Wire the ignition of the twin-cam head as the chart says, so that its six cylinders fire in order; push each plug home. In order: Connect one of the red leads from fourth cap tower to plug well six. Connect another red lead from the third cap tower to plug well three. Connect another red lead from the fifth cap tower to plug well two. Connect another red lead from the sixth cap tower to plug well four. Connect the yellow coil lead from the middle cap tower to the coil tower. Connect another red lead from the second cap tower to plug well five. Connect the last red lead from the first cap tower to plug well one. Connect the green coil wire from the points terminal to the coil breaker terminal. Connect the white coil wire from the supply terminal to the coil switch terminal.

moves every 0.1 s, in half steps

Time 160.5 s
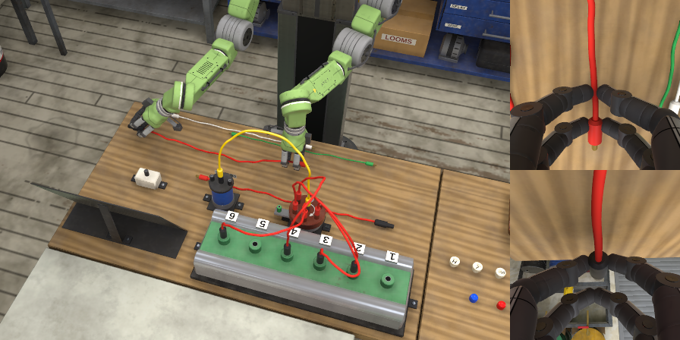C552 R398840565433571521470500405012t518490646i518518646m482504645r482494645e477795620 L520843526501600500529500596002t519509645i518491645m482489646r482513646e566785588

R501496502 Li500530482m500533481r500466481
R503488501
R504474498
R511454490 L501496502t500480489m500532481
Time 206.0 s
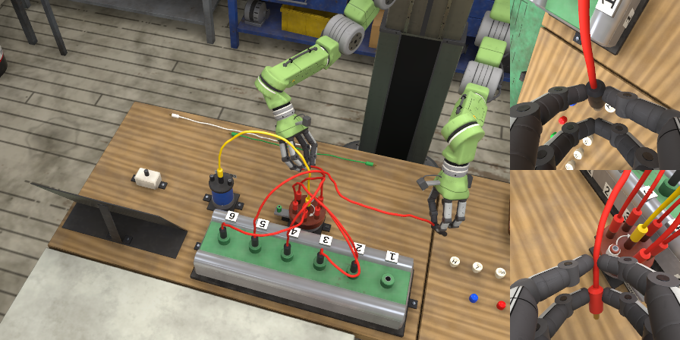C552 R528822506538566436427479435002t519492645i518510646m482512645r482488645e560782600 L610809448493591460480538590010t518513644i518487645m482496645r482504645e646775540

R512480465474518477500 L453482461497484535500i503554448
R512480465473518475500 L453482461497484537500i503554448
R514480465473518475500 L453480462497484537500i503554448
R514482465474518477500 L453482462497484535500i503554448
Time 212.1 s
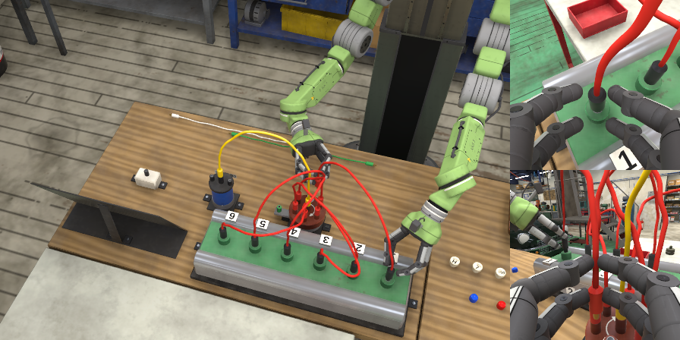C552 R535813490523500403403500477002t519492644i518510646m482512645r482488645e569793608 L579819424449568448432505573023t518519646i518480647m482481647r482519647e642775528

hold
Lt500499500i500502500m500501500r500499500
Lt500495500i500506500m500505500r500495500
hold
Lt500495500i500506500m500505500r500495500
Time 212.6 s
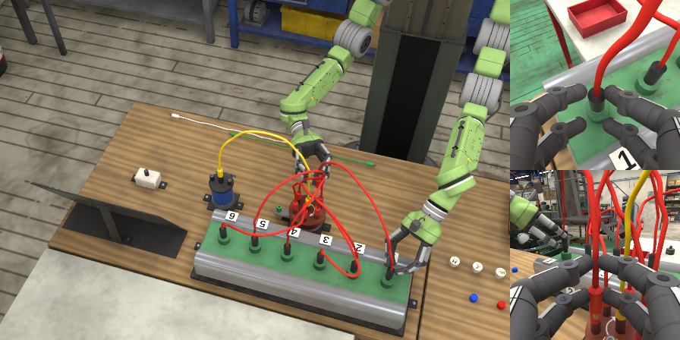C552 R535813490523500403403500477002t519492644i518510646m482512645r482488645e569793608 L579819424449569448432504573013t518515647i518485647m482485647r482515647e642775528

Lt500495500i500506500m500505500r500494500
Lt500495500i500506500m500505500r500495500
Lt500495500i500506500m500505500r500494500
Lt500495500i500506500m500505500r500494500
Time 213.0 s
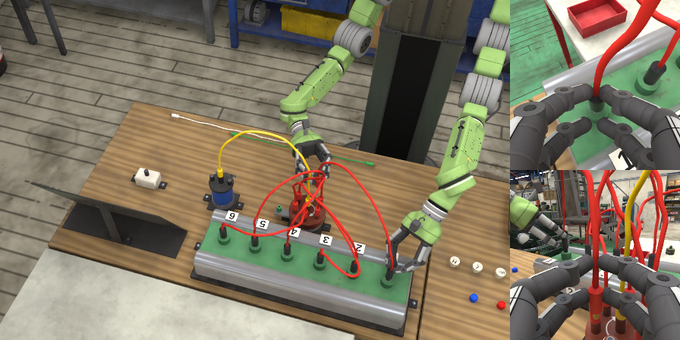C552 R535813490523500403403500477002t519492644i518510646m482512645r482488645e569793608 L579819425449569448432504573004t518510647i518491647m482490647r482509647e642775528

Rr500543470 Lt500494500i500507500m500505500r500494500
Lt500498499i500508499m500505500r500494500
Li500504499m500506500r500494500
Li500503498m500507499r500494499
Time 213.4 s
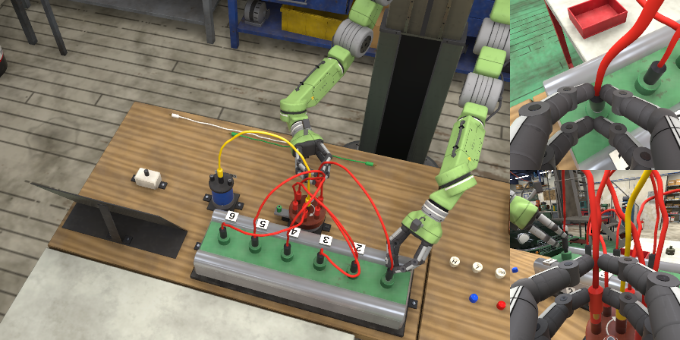C552 R535813490523500403403500477002t519492644i518510646m482512645r482488645e569793608 L580819424449568448432504573003t518511648i518492648m482493648r482506648e642775528

Lt500493497i500509496m500506497r500493496
Lt500475487i500535478m500532479r500467478
Lt500461472i500552453m500549454r500451453
Lt501454461i500557435m500554438r500446437
Lm500553439
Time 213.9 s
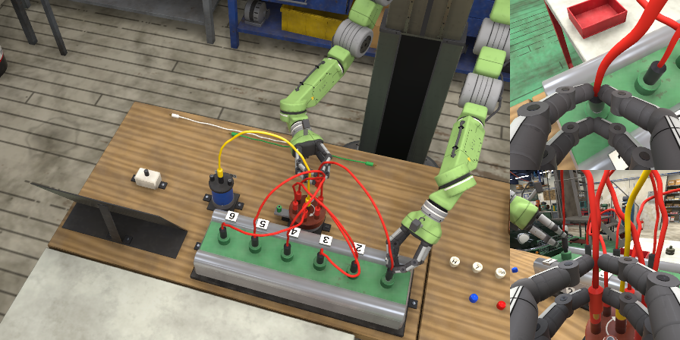C552 R535813490523500403403500477002t519492644i518510646m482512645r482488645e569793608 L579819425449569448432504573002t518509647i518492648m482495646r482504646e642775528

L501506502
L504516503i500558436m500552441r500447439
Ri500458469 L505524506t501457467i500556443m500551447r500449445
L506532508t501456463i500557438m500552442r500447440
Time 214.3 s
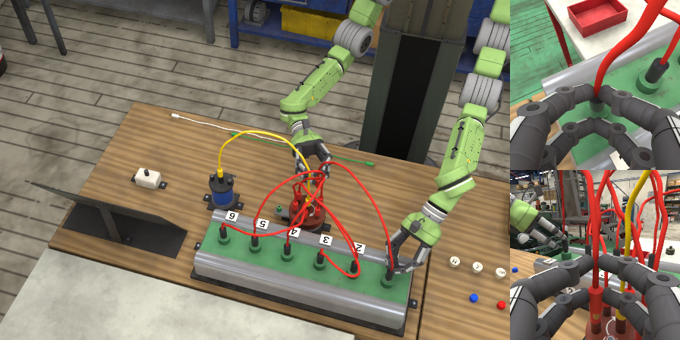C552 R535813490523500403403500477002t519492644i518510646m482512645r482488645e569793608 L580821425448568447432505573002t518510646i518492647m482495646r482504646e643775528

L504534509t501455463i500557437m500552441r500447439
L505542511
L506550513
L510558515
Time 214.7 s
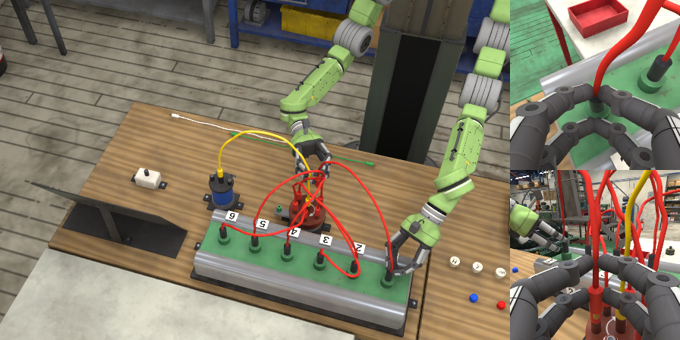C552 R535813490523500403403500477002t519492644i518510646m482512645r482488645e569793608 L579823424448566446431505573002t518509646i518491647m482495646r482504646e643777529

L510562517
L511568519
Rr500542470 L512572521
hold
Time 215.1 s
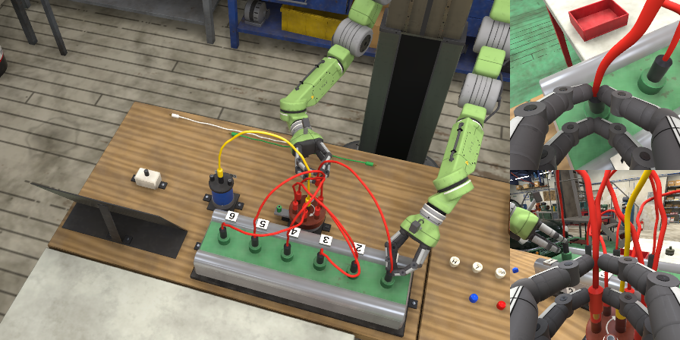C552 R535812491523500403403500477002t519492644i518510646m482512645r482488645e569793608 L579823424447563444431506572002t518509646i518490647m482495646r482504646e643778529

L510558515
L508540512
L506522508
L504504505e496492491
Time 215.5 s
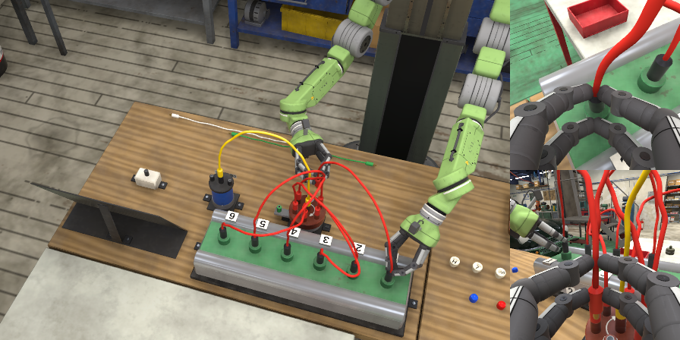C552 R535813490523500403403500477002t519492644i518510646m482512645r482488645e569793608 L579823424448566446432505573002t518509646i518491647m482495646r482504646e643777529

L504498503e497494493
Le497496495
Lt500458466i500557442m500551445r500448443
Lt500457466i500558441m500552444r500448442
